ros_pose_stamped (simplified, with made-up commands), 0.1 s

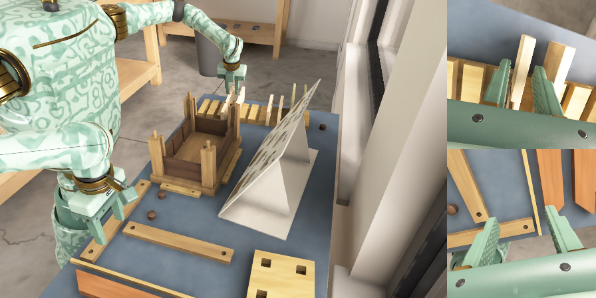R 421 -362 155, 0 -1 -100, -1 -100 1, 56. L 437 476 68, -3 21 -98, 100 9 -1, 27. Base. Camera 774 -705 682, -24 76 -60, 95 30 0
right_pose: {position: {x: 0.4208, y: -0.3619, z: 0.1552}, orientation: {x: 1.000, y: -0.004, z: 0.000, w: 0.003}}
right_gripper: {position: 0.0556}
left_pose: {position: {x: 0.4373, y: 0.4765, z: 0.0681}, orientation: {x: -0.672, y: -0.733, z: -0.070, w: 0.081}}
left_gripper: {position: 0.0271}
base: {forward: 0.0000, left: 0.0000, turn_left: 0.000}

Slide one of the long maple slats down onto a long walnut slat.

right_pose: {position: {x: 0.4207, y: -0.3620, z: 0.1551}, orientation: {x: 1.000, y: -0.004, z: 0.000, w: 0.003}}
left_pose: {position: {x: 0.4370, y: 0.4766, z: 0.0652}, orientation: {x: -0.672, y: -0.733, z: -0.071, w: 0.081}}
